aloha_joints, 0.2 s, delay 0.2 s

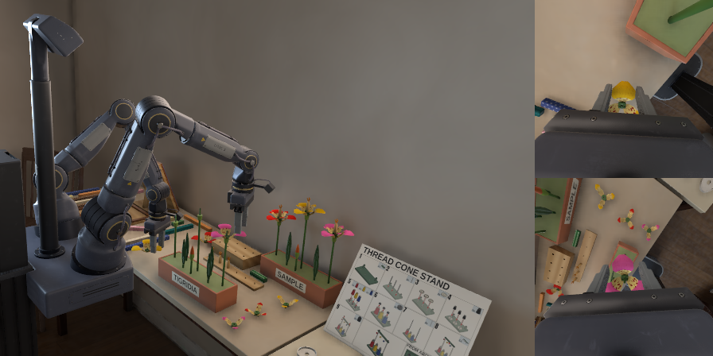R joints -6 16 -25 95 -14 64 44, 431 -369 296, 1 0 -100, -84 -54 0, 53. L joints -17 55 4 112 -49 30 2, 388 47 66, 0 0 -100, -91 -42 0, 42. Torso joints 576. Base. Camera -552 -1445 925, 68 67 -30, 72 -69 8
[-0.305, 0.952, 0.076, 1.953, -0.863, 0.526, 0.030, 0.38, -0.098, 0.279, -0.440, 1.665, -0.240, 1.110, 0.773, 0.48, 0.576, 0.000, 0.000, 0.000]

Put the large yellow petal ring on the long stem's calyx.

[-0.309, 0.779, 0.225, 1.855, -0.673, 0.813, -0.074, 0.36, 0.045, 0.359, -0.446, 1.492, -0.175, 1.163, 0.545, 0.29, 0.576, 0.000, 0.000, 0.000]
